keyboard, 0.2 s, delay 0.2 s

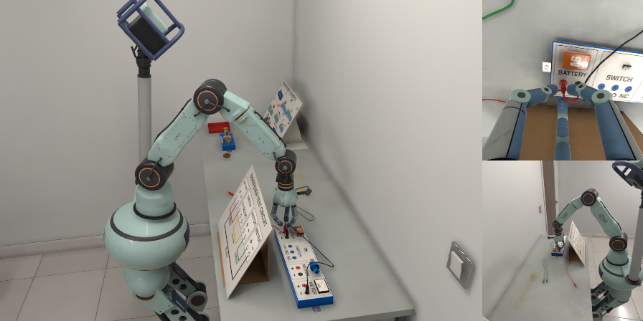R 125 973 1331, -1 100 -3, -27 -3 -96, 18, tips 0 -18 146, 14 8 147, -14 8 147. Base. Camera 1054, -2 47 88, 100 4 0

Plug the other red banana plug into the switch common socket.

> r24 w1 z6 thumb 0 -4 1
